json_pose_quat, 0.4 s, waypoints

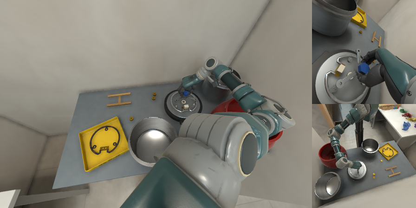R 267 -527 165, 1 0 -100, 67 74 0, 29, tips 15 27 124, 24 73 125, 5 69 125, -10 43 56, -22 42 51. Base. Head -48 56. Camera 97 -60 734, 37 -41 -83, -74 -67 0
{"arm": {"position": [0.267, -0.527, 0.165], "rotation": [0.004, 0.360, 0.933, 0.000], "gripper": 0.029, "thumb": [0.015, 0.027, 0.124], "index": [0.024, 0.073, 0.125], "middle": [0.005, 0.069, 0.125], "ring": [-0.010, 0.043, 0.056], "little": [-0.022, 0.042, 0.051]}, "base": [0.000, 0.000, 0.000], "head": [-0.838, 0.976]}

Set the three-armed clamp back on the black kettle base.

{"arm": {"position": [0.262, -0.532, 0.129], "rotation": [0.002, 0.370, 0.929, -0.001], "gripper": 0.014, "thumb": [0.018, 0.062, 0.109], "index": [0.022, 0.056, 0.121], "middle": [0.005, 0.049, 0.117], "little": [-0.021, 0.041, 0.052]}, "head": [-0.837, 0.976]}
